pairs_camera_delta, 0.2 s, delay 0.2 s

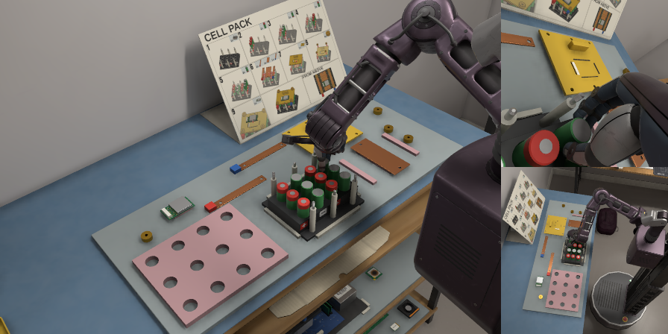R 167 -11 1187, 6 74 67, 25 -67 70, 23, tips 13 22 105, 20 58 106, 5 57 105, -9 36 47, -18 35 42. Base. Camera 1708, -4 -76 -65

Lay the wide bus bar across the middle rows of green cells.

position x=+0 y=+0 z=+0 grip=+11 thumb thumb_x=+0 thumb_y=-6 thumb_z=+0 index index_x=+0 index_y=+4 index_z=+0 middle middle_x=+0 middle_y=+6 middle_z=+0 ring ring_x=+0 ring_y=-2 ring_z=+5 little little_x=+0 little_y=-2 little_z=+4 | base forward=+0 left=+0 turn_left=+0.0
